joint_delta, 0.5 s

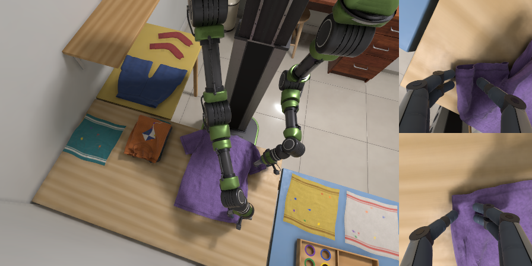R joints -28 38 40 38 -55 99, 639 127 28, 18 0 -98, 0 -100 0, 26, tips 0 -22 145, 12 21 147, -12 21 146. L joints 10 -22 116 38 -80 108, 351 199 27, 0 0 -100, 50 -87 0, 39, tips 0 29 145, 12 -27 146, -12 -27 146. Torso joints 628. Base. Camera 727 -52 1081, -39 -11 -91, -30 95 1

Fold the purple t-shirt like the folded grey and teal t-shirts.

R501510472509514485501t500500500i500500500m500500500 L500501492501506496501t500500500i500500500m500500500 B500500500
